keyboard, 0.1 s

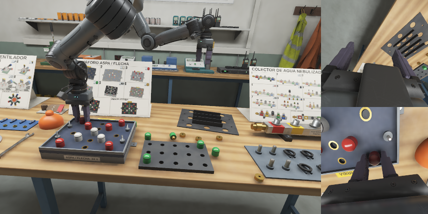R -319 342 667, 0 100 0, -100 0 4, 31. L 255 128 1056, 0 100 0, 31 0 -95, 94. Base. Camera 399, 2 38 93, 100 -4 0

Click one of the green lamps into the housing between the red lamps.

R> d1 r2 s1
